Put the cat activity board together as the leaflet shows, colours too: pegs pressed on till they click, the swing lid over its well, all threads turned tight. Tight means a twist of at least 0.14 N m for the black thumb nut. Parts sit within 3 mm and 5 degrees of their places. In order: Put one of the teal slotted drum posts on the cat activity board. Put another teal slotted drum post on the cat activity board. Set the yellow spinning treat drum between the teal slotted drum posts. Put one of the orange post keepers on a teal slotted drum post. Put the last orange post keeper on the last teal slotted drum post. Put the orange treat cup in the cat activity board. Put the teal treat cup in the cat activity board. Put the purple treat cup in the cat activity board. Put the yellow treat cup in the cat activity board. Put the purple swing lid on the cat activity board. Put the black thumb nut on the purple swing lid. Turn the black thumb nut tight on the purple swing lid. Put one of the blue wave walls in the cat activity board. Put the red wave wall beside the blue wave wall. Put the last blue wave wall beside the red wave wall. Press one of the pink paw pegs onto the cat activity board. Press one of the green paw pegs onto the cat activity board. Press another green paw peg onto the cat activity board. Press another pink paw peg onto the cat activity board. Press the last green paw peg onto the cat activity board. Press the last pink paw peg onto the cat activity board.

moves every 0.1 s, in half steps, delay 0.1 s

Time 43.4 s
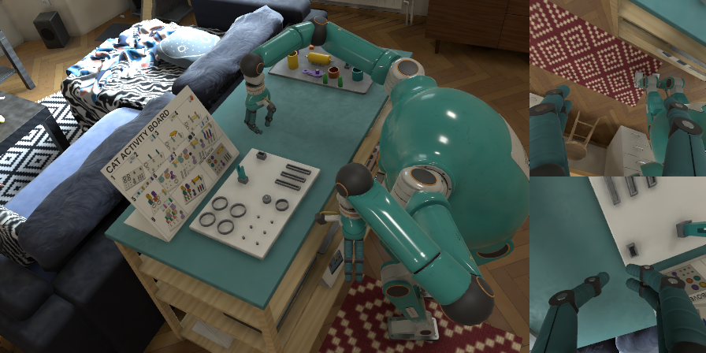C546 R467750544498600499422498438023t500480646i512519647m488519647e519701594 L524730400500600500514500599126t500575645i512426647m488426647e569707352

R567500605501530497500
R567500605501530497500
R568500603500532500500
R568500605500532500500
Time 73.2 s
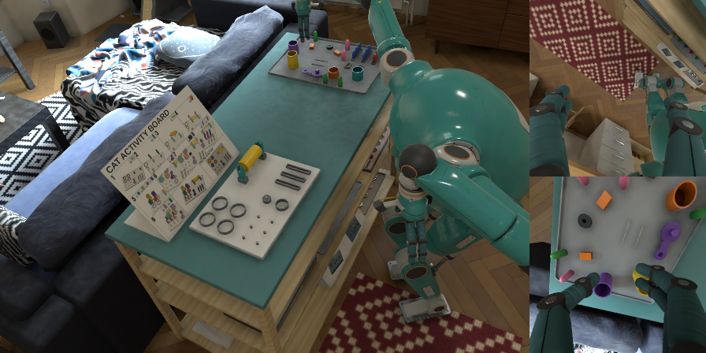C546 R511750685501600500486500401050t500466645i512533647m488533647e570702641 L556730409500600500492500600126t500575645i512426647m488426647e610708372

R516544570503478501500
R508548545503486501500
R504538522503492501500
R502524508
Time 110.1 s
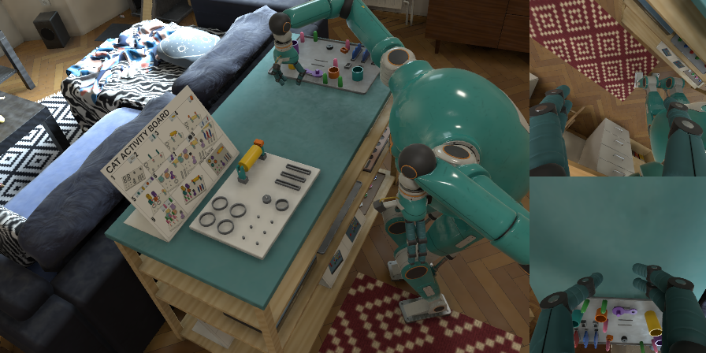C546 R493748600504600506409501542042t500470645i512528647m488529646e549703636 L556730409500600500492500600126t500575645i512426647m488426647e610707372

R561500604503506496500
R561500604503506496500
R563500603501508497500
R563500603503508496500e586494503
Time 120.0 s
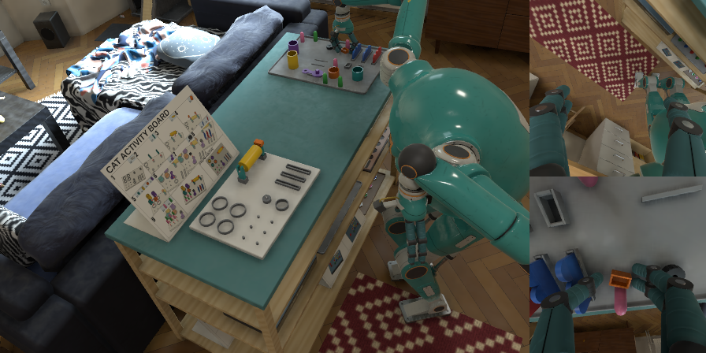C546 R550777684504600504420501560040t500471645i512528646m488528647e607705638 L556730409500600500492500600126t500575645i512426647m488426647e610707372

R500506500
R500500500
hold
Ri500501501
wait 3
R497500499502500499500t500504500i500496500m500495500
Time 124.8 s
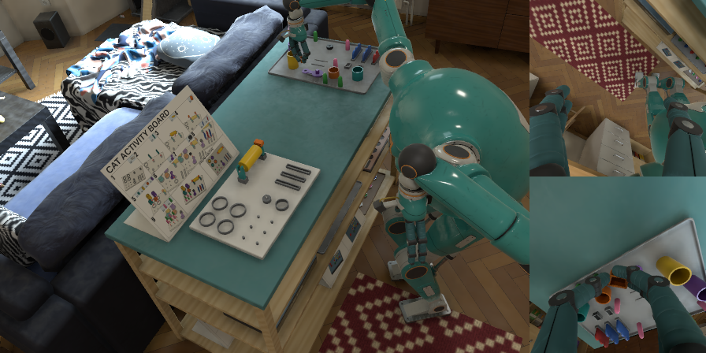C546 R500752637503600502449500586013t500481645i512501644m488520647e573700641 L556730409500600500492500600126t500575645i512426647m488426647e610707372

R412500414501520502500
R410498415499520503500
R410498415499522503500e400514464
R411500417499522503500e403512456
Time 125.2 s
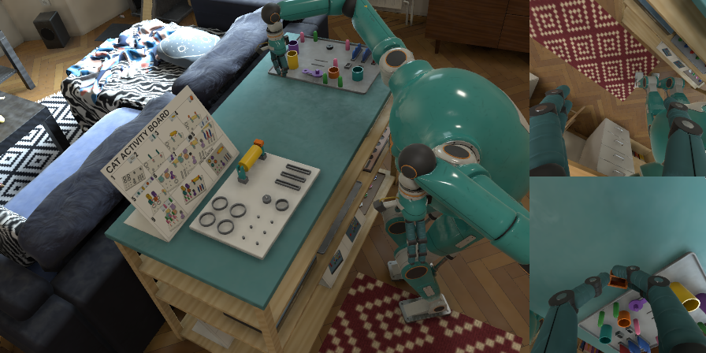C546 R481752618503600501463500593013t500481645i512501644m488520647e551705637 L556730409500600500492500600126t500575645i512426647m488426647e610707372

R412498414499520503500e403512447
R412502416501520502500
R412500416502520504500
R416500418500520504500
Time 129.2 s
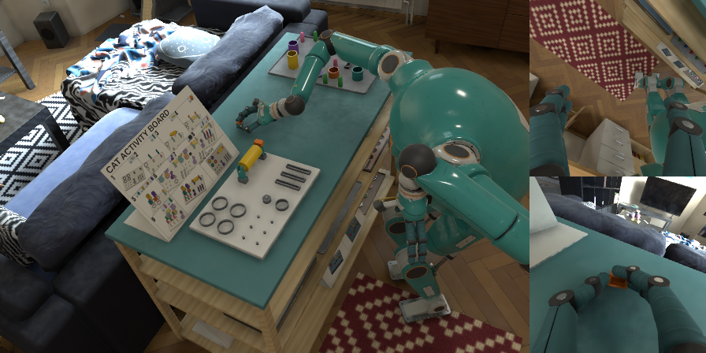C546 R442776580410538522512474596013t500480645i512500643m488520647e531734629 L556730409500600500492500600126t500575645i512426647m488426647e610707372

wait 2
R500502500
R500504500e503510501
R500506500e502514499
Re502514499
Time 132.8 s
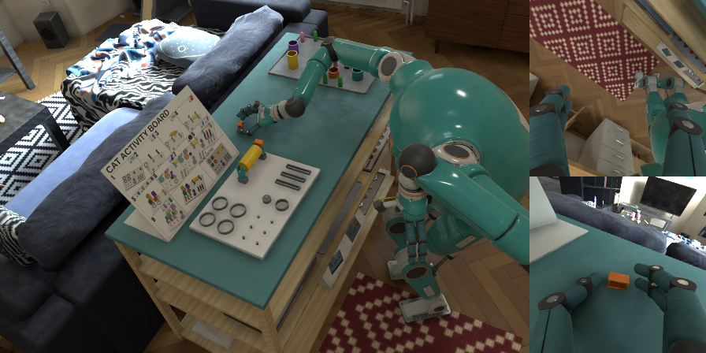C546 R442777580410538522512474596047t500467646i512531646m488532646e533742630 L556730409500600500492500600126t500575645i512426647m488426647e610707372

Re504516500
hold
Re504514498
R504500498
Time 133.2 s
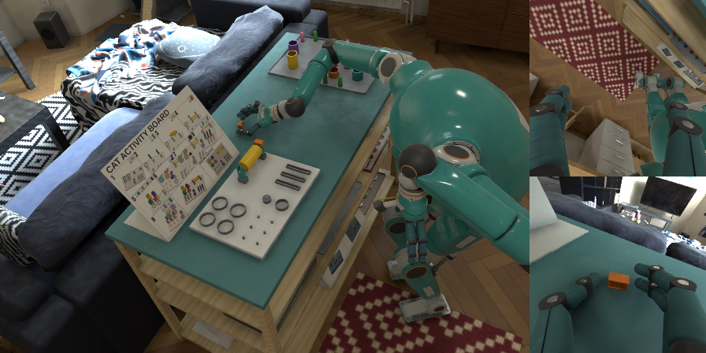C546 R442777580410538522512474596047t500467646i512531646m488532646e534745630 L556730409500600500492500600126t500575645i512426647m488426647e610707372

R510496497t500499500i500501500e507512501
R520488495e511514504
R530482492e513516505
R530482492499500498500t500501499e512510506
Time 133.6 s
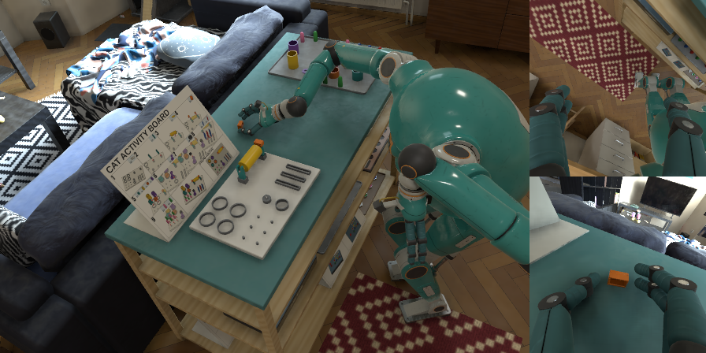C546 R444776580410538522512474596048t500467646i512531646m488532646e535746630 L556730409500600500492500600126t500575645i512426647m488426647e610707372

R522482496499500494500e505502502
R514484497496500487500t500501500e502502499
R508486498495500480500e496498497
R505486497494500474500e488482497
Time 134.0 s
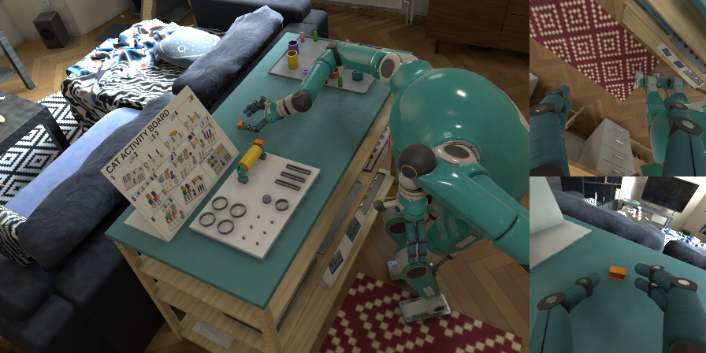C546 R449773578412542522511474596047t500467645i512532646m488532646e537748631 L556730409500600500492500600126t500575645i512426647m488426647e610707372

R504482498493500468500
R502482499491500464500
R500482500491500464500
R498484501491500464500
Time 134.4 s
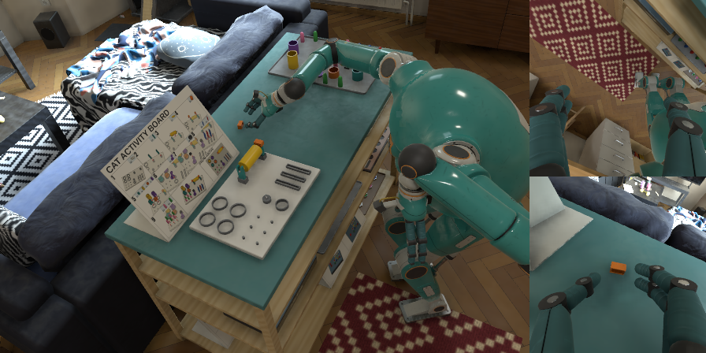C546 R450770578424562519506478597047t500468646i512532646m488532646e534743630 L556730409500600500492500600126t500575645i512426647m488426647e610707372

R498486501491500462500
R496486500491500462500e471472481
R494488501491500462500e470470479
R492488502491500464500
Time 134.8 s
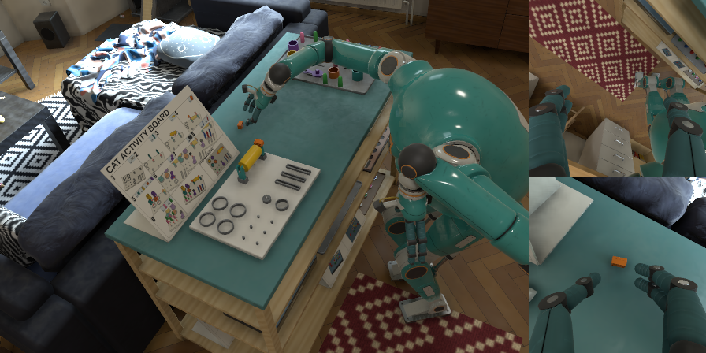C546 R450767578444581514500483599047t500468646i512532646m488532646e528738626 L556730409500600500492500600126t500575645i512426647m488426647e610707372

R492492502491500464500
R487492502490500465500
R486494503490500465500
R486496503491500464500e462480458
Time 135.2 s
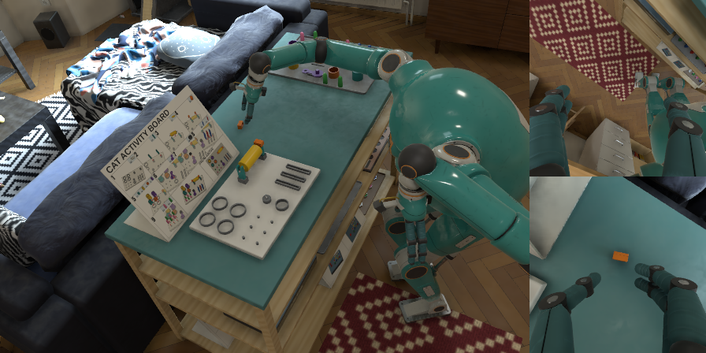C546 R448765579467594508497491600047t500468646i512532646m488532646e521735620 L556730409500600500492500600126t500575645i512426647m488426647e610707372

R486496503492500466500e466468461
R486496503493500472500e469468464
R488498503496500478500e476470469
R492498502497500486500e482474477
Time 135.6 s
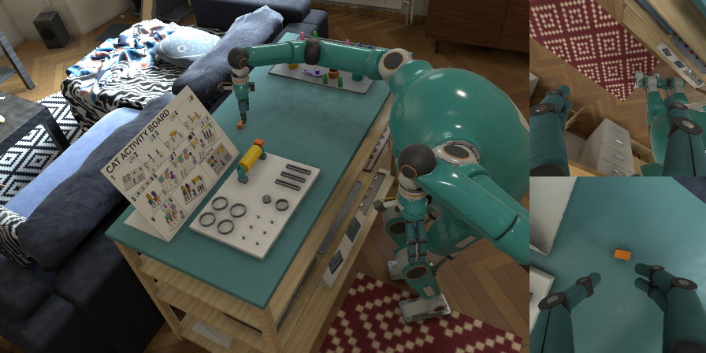C546 R446765579494600501495498600047t500468646i512532646m488532646e512728610 L556730409500600500492500600126t500575645i512426647m488426647e610707372

R495498503498500492500e489484486
R496500502498500496500e495490494
R498502501499500498500e500490500
hold
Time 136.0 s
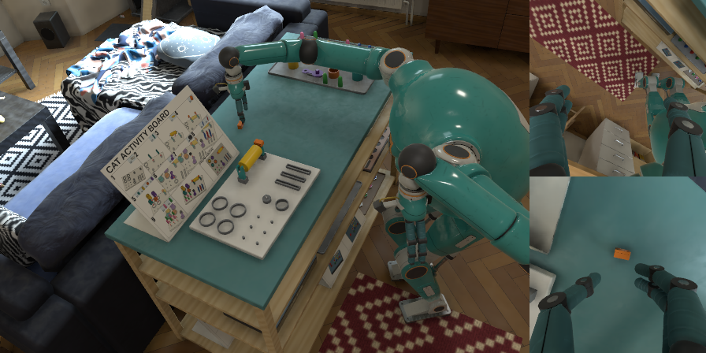C546 R445765579500600500495500600047t500468646i512532646m488532646e511726608 L556730409500600500492500600126t500575645i512426647m488426647e610707372

hold
hold
R495502503501500497500t500503500i500496500m500496500
R488508503499500494500t500504499i500498500m500498500
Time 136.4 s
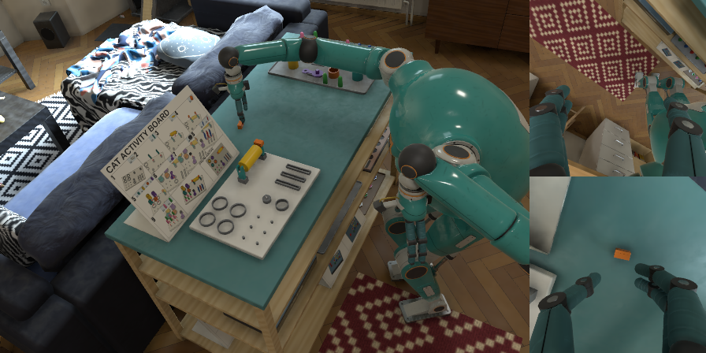C546 R445765579500600500495500600047t500468646i512532646m488532646e511725608 L556730409500600500492500600126t500575645i512426647m488426647e610707372

R477516502497500488500t500503500i500497500m500497500
R469522504496500482500t500504500i500498500m500498500
R470522506496500482500t500507499i500495499m500495499
R473522504497500486500t500499500i500499500m500499500
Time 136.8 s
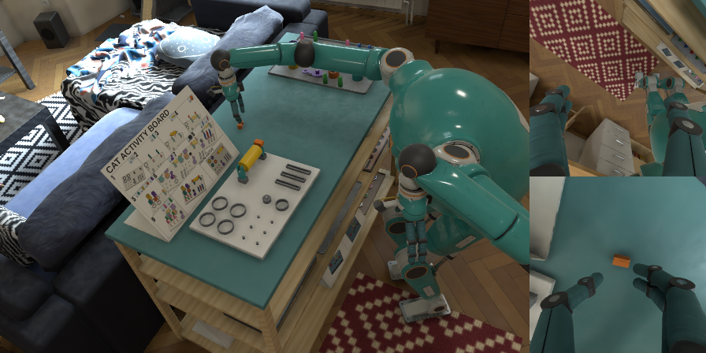C546 R440768580509600498495503600041t500471645i512529646m488529646e506725599 L556730409500600500492500600126t500575645i512426647m488426647e610707372

R486528503500500491500t500498500
R498538501
R504538503500500500500
R504528500
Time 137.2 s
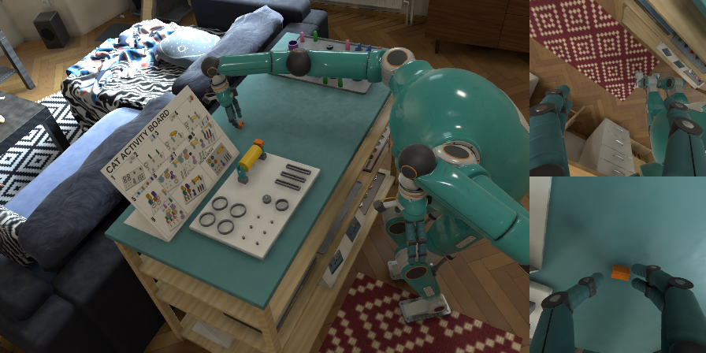C546 R437774581517599497495504600039t500472645i512527646m488527646e502725588 L556730409500600500492500600126t500575645i512426647m488426647e610707372

R504514498500500500500
R502506499
R500502500
hold
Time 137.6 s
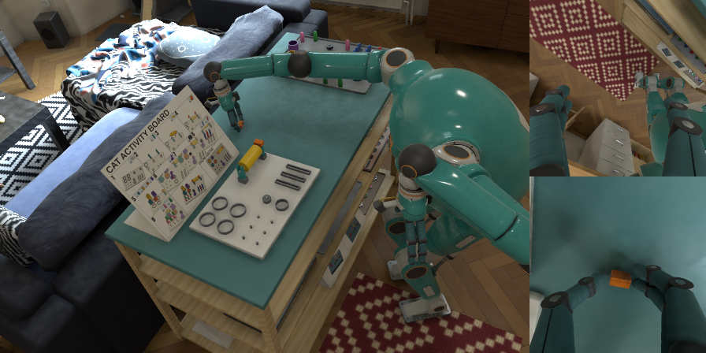C546 R438778581517599497495504600039t500471645i512527646m488528646e502727590 L556730409500600500492500600126t500575645i512426647m488426647e610707372

hold
R500502500500496500500t500504500i500496500m500495500
R500500500500494500500
Rt500504500
R500500500500498500500t500504500i500496500m500495500
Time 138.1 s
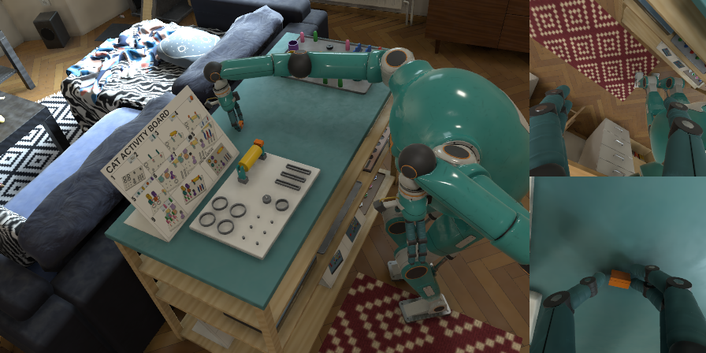C546 R438778581517599497493504600033t500475645i512525646m488524646e502727590 L556730409500600500492500600126t500575645i512426647m488426647e610707372

R500500500t500504500i500496500m500496500
Rt500504500m500495500
Rt500504500i500496500m500495500
Rt500499500i500496501m500501500
R500496500m500501500
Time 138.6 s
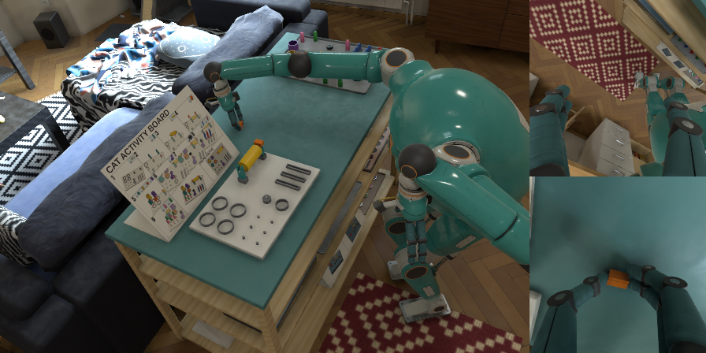C546 R438778581517599497492504600025t500478645i512520646m488520647e502727590 L556730409500600500492500600126t500575645i512426647m488426647e610707372

R500490500i500496501
R500486500i500495500
R500486500i500494500
R500486500i500494500
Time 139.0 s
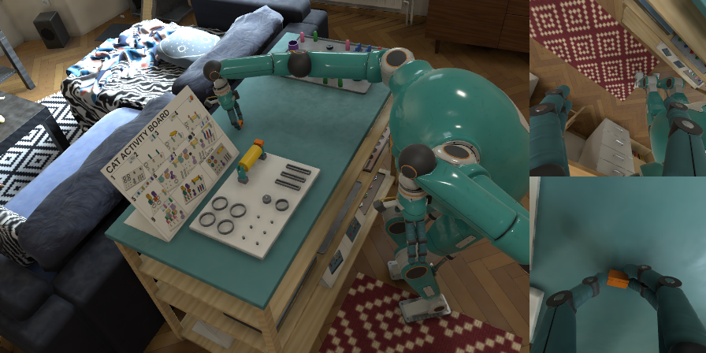C546 R438776581517599497492504600025t500477645i512516647m488521647e502726590 L556730409500600500492500600126t500575645i512426647m488426647e610707372

R500486500i500494500
R500486500i500494500
R500486500i500494499
Rt500503499i500498498m500497499
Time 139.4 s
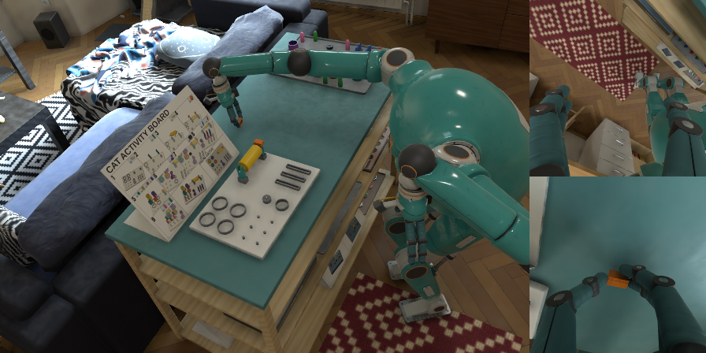C546 R438773581517599497492504600021t500477645i512509647m488521647e502725590 L556730409500600500492500600126t500575645i512426647m488426647e610707372

R500498500t500507498i500496497m500493498
Rt500504500i500498500m500494500
R500500500t500501500i500500501m500498500
Rt500504498i500498499m500495498
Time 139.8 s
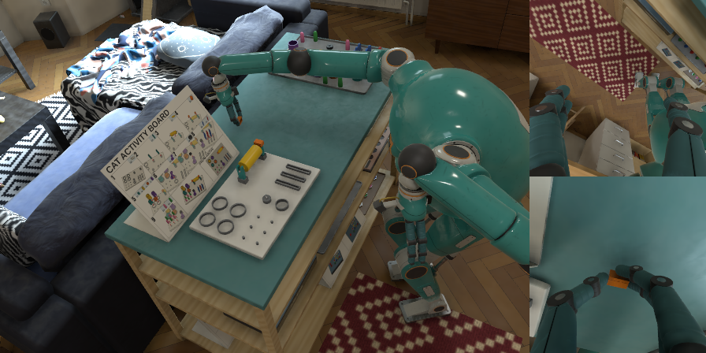C546 R438772581517599497492504600017t500479645i512505645m488520647e502724589 L556730409500600500492500600126t500575645i512426647m488426647e610707372

Rt500509496i500494497m500492496
R500498500m500491497
R500492500
R500482500t500507498m500490497
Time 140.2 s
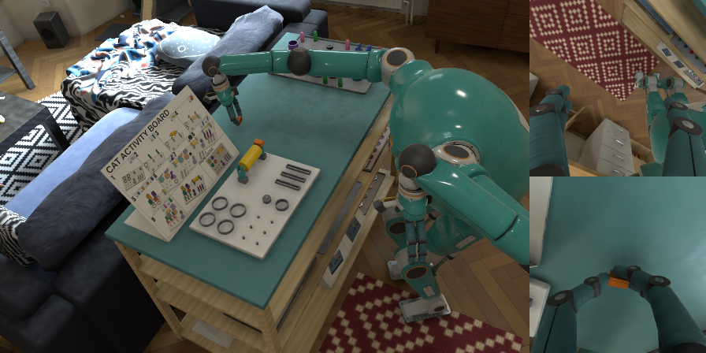C546 R438772581517599497492504600013t500480644i512501644m488520646e502724589 L556730409500600500492500600126t500575645i512426647m488426647e610707372

R502464499501500502500
R502448499500502504500
R507446501501502511500
R512454501503504514500e522488554
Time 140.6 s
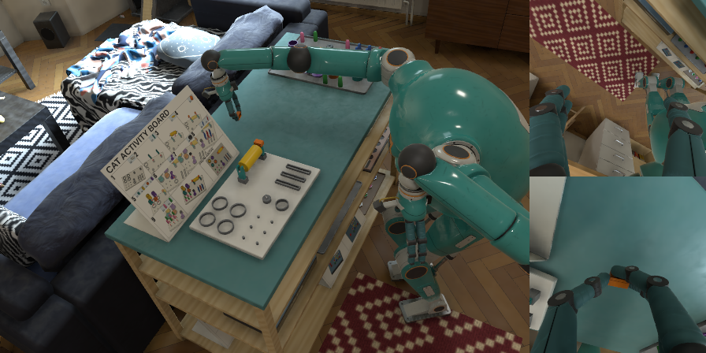C546 R438765581515599497493504600012t500481644i512499643m488521647e502721590 L556730409500600500492500600126t500575645i512426647m488426647e610707372

R513468500503504516500e525492557
R513484498502504517500e524494553
R510496497502502513500e522498541
R506498499501500506500e512498521
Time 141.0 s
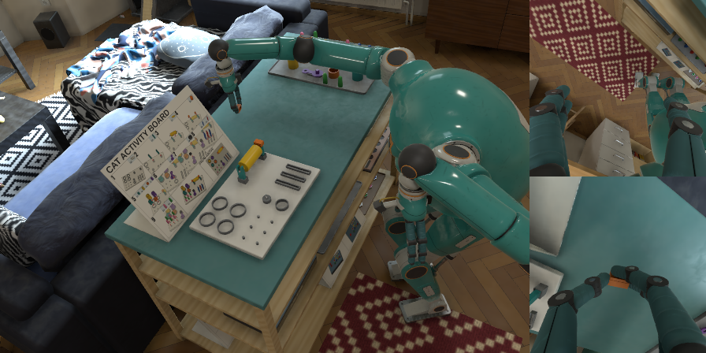C546 R440758581503600499495501600012t500481644i512499643m488521647e507719602 L556730409500600500492500600126t500575645i512426647m488426647e610707372

R502500499499500503500e507498510
R500500500
hold
hold
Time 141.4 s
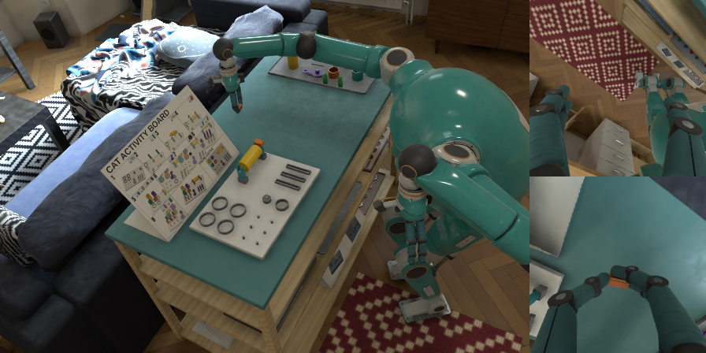C546 R441757580499600499495501600012t500481644i512499643m488521647e509719605 L556730409500600500492500600126t500575645i512426647m488426647e610707372

Rm500488496
hold
hold
R500500500501500502500
R500500500503500505500
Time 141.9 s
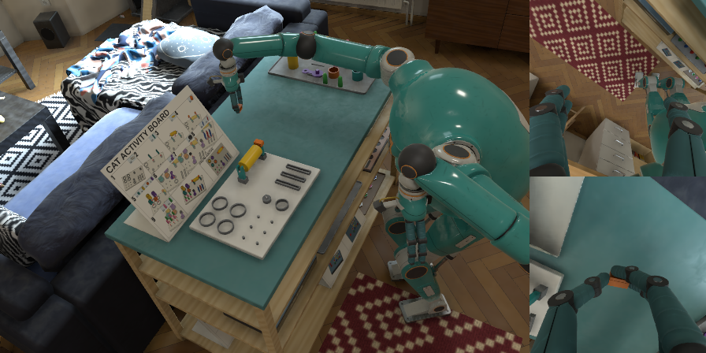C546 R441757580500600499495501600012t500481644i512499643m488521647e509719605 L556730409500600500492500600126t500575645i512426647m488426647e610707372

R503500501503500512500
R503502501504500518500
R503504501505500524500
R503508501507502528500
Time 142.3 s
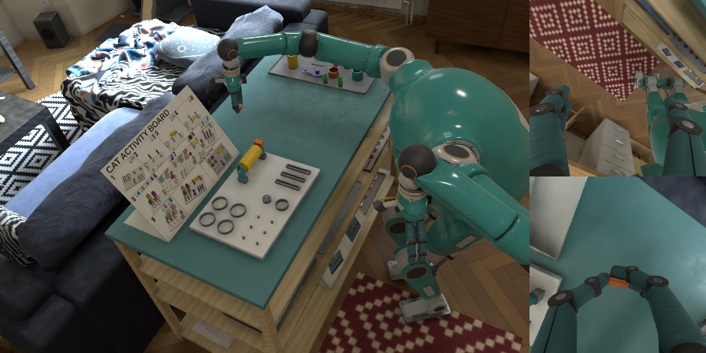C546 R441758580489599502495497600012t500481644i512499643m488521647e513720611 L556730409500600500492500600126t500575645i512426647m488426647e610707372

R503510501509502531500
R502514499508500534500
R504518498509500536500
R504522500509500536500
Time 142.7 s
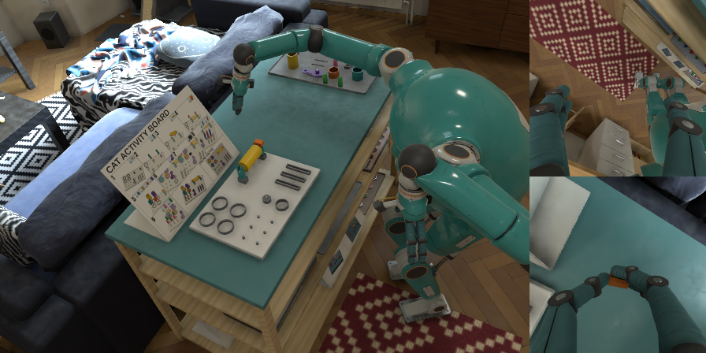C546 R441760580465593508497490599012t500481644i512499643m488521647e521722620 L556730409500600500492500600126t500575645i512426647m488426647e610707372

R503526501509500536500
R503528501508500534500
R502532499508500534500
R502534499509500536500
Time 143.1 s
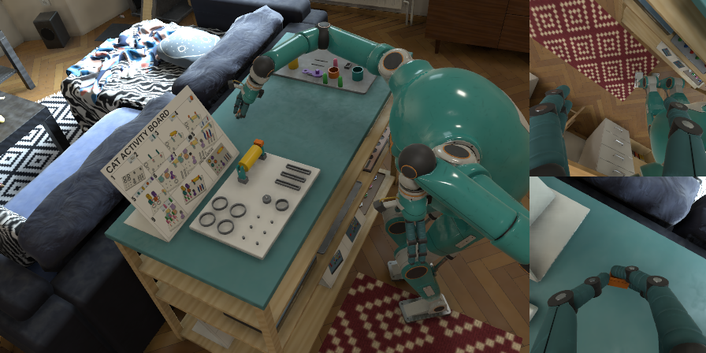C546 R441764580445582513500484599012t500481644i512499643m488521647e526724626 L556730409500600500492500600126t500575645i512426647m488426647e610707372

R502536499508500534500e519516515
R502536499507500532500
R500532500506500526500
R500526500505500520500
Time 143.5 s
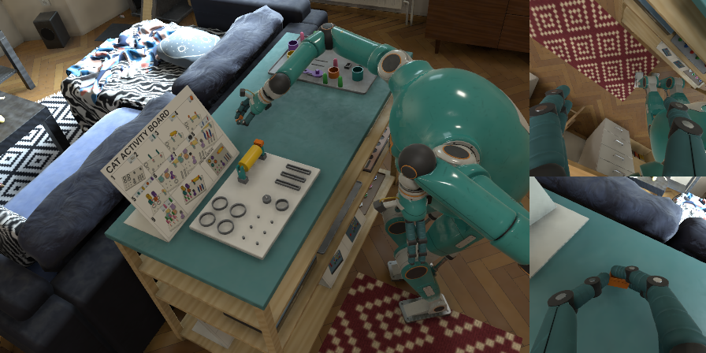C546 R441773580425563518505479598012t500481644i512499643m488521647e531729629 L556730409500600500492500600126t500575645i512426647m488426647e610707372

R500518500504500513500
R502512499502500508500
hold
R500502500501500502500
